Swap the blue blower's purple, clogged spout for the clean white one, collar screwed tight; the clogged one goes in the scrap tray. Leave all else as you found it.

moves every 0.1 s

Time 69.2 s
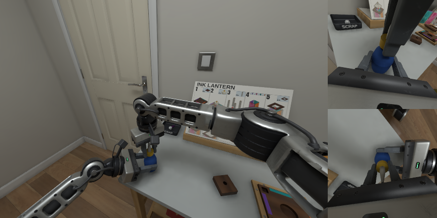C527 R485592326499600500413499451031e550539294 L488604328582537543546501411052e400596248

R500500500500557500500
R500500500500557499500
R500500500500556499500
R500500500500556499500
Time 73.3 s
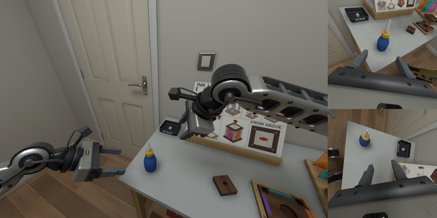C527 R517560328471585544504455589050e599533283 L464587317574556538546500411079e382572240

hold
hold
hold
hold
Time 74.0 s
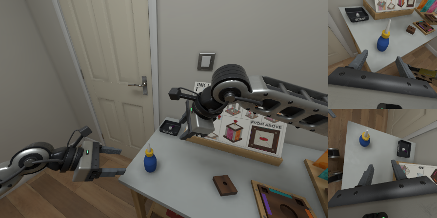C527 R517560328471585544504455589050e599533283 L464587317574556538546500411079e382572240

done
